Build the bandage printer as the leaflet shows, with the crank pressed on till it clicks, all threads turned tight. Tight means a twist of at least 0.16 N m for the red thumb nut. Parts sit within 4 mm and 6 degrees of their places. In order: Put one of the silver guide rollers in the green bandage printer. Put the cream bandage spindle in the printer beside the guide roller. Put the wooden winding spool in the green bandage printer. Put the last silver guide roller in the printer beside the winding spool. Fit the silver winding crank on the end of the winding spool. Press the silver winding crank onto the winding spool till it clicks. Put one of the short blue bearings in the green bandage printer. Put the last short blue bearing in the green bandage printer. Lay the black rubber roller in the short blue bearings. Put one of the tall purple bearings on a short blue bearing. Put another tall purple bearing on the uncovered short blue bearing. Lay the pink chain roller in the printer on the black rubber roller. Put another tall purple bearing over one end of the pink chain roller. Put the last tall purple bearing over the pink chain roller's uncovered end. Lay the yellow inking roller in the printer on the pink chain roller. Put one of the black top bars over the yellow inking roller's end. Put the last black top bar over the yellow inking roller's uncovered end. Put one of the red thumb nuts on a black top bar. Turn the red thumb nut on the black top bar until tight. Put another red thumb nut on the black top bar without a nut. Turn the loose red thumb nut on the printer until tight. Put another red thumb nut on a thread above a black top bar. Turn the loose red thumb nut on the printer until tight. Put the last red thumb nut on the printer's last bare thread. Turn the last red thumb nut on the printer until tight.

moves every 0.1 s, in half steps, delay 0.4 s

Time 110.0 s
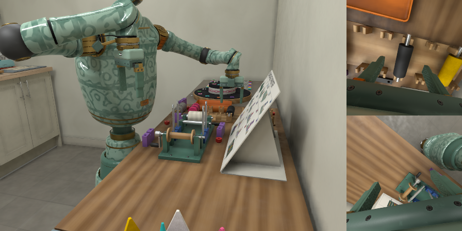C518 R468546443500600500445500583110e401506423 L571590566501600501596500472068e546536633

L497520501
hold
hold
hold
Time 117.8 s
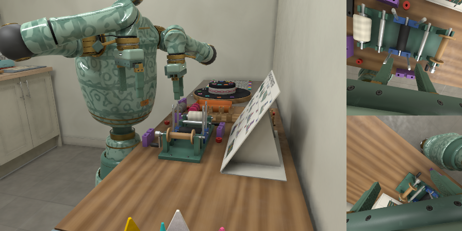C518 R468546443500600500445500583110e401506423 L503563494507600499474501403047e538528555

L416572503498498492500
L441572501497498493500
L469566500498500496500e466554502
L490548501e482544510
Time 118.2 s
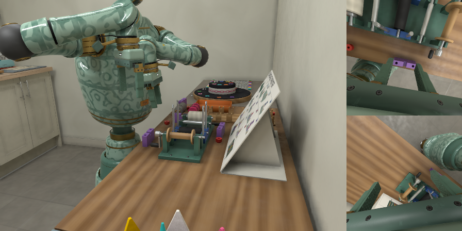C518 R468546443500600500445500583110e401506423 L482572495517599497475501403047e528529545

Le493522507
L500504500
hold
hold
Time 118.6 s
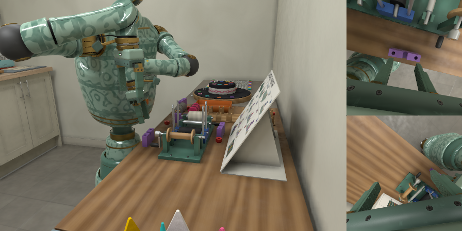C518 R468546443500600500445500583110e401506423 L472587495521598496476501403047e517538541

L502498501500500500540
L500498500500500500540
L500498500500500500537
hold
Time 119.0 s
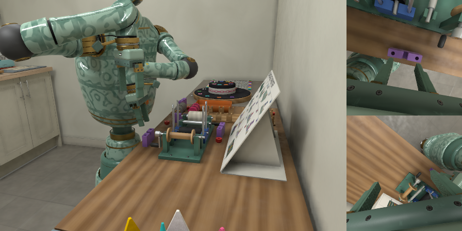C518 R468546443500600500445500583110e401506423 L471589495521598496475501403047e516541542

hold
hold
L503508499
L507522497498498499500
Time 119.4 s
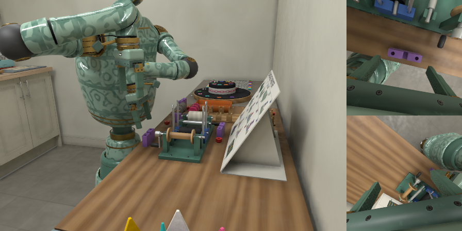C518 R468546443500600500445500583110e401506423 L472588494521598496475501403101e516541542

L511536497
L511544497
L511542497501500498500
L507534500
L504522500
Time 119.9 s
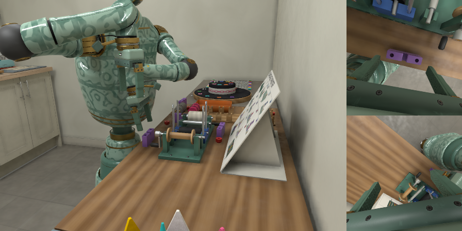C518 R468546443500600500445500583110e401506423 L473592494521598495476501403101e516543543

hold
hold
hold
L500498500500500500481
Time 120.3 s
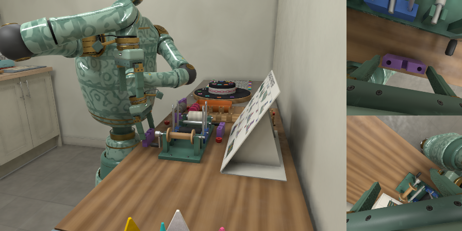C518 R468546443500600500445500583110e401506423 L475600494522597496476502403101e514548546

hold
hold
hold
L500486500
L500464500498500499492e509482494
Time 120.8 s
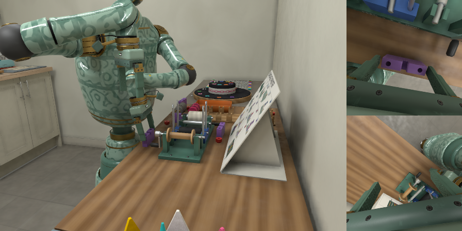C518 R468546443500600500445500583110e401506423 L475601494522597496476501403090e514549546

L503434502e518460485
L508406502500500500500e528432477
L518392504e537414478
L531392507502502501500e542410488
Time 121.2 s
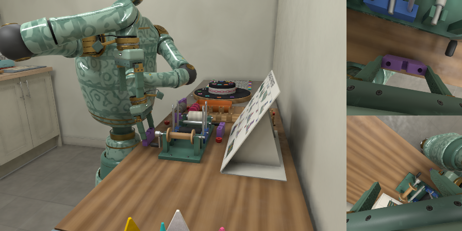C518 R468546443500600500445500583110e401506423 L475599493522597496476501403089e515549546

L548398510e549414504
L563406513500502500500e554424519
L576418514500504500500e557438533
L587428515e557450542
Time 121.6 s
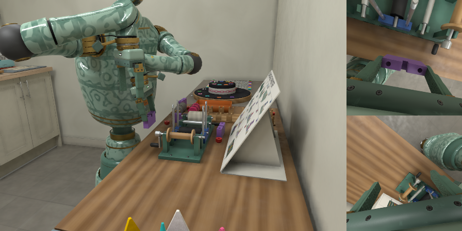C518 R468546443500600500445500583110e401506423 L478579494522597495476500403089e520536542

L578450515502502501500e547466543
L557482511e533482534
L532502505501502498500e520492521
L512504503e507496507
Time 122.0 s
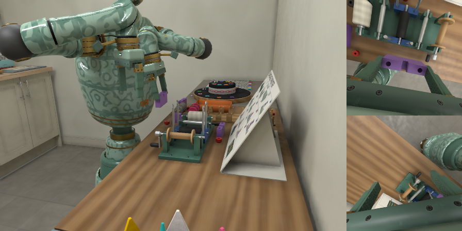C518 R468546443500600500445500583110e401506423 L492560496521598494474500404089e532520546

L502500501e502498501
Le502500501
hold
L502504501
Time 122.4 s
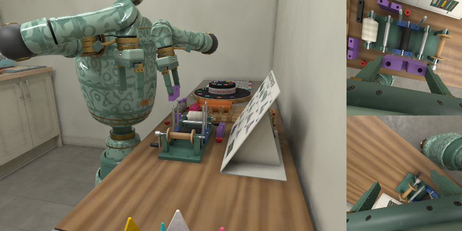C518 R468546443500600500445500583110e400506423 L502557498521598495472501404089e539516553

L503512502
L503516502499498497500
L502516501
L500524500500500500500
L500536500
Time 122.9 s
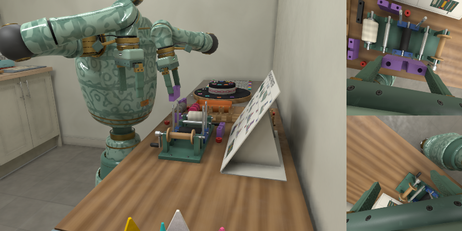C518 R468546443500600500445500583110e401506423 L502557498521598495472501404089e539516553

L499550502
L499560502
L500564500e487566513
L500564500e483568516
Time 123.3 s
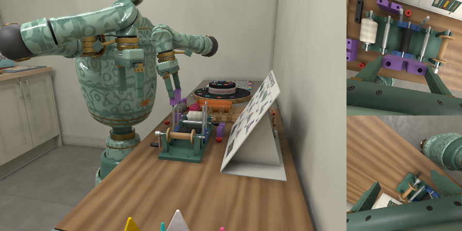C518 R468546443500600500445500583110e401506423 L503561498522597495473501404089e539520554

L499564502e483562516
L499558502e483554516
L500546500
L500530500
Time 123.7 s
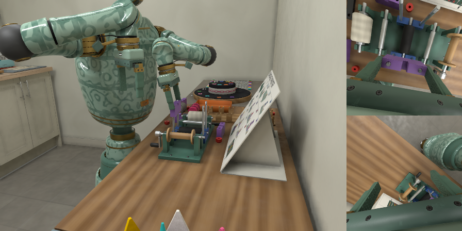C518 R468546443500600500445500583110e401506423 L503574498521598495473501404089e537531556

L499518502
hold
hold
L500500500500498500513
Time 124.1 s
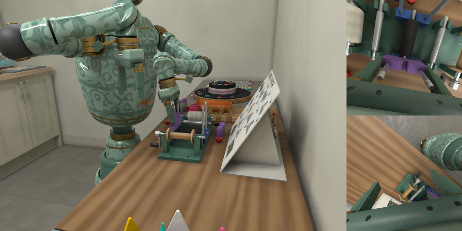C518 R468546443500600500445500583110e401506423 L503586499521598495473501404089e534543559

hold
L500500500
hold
L499496502
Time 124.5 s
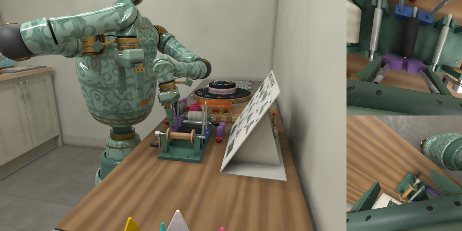C518 R468546443500600500445500583110e401506423 L503589499522597495473501404089e533544559

L499476502
L500456500
L500438500
L500428500499502502500e518442485
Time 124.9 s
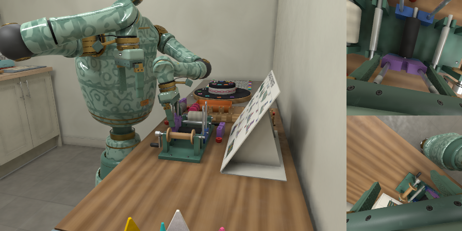C518 R468546443500600500445500583110e401506423 L503589499522598496473501404102e533544559

L503414502e520430486
L510402504e521416489
L520396505502500501500e523412500
L533400508502502504500
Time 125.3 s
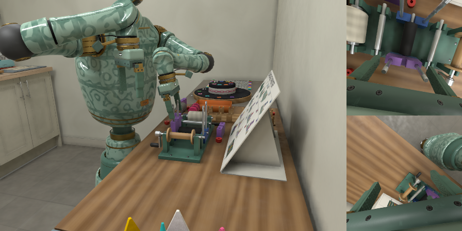C518 R468546443500600500445500583110e401506423 L503581499522597495473501404102e536537557

L554412512503502507500
L575428515504502509500
L592454519504504512500e535470554
L600480521506504513500
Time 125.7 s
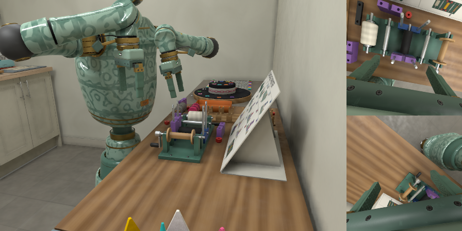C518 R468546443500600500445500583110e401506423 L506558499520598495472501404102e540520556

L601508522504504512500
L598534520503504511500
L584560516504504509500
L567580513502502508500e497584524
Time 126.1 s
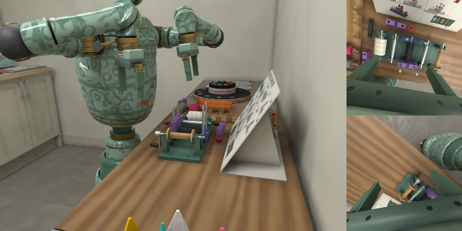C518 R468546443500600500445500583110e400506423 L523545503513599497470501405102e547509564

L548594510501502505500e487594518
L534604509e477594514
L520610505500500500500e468592511
L511608502e464588506
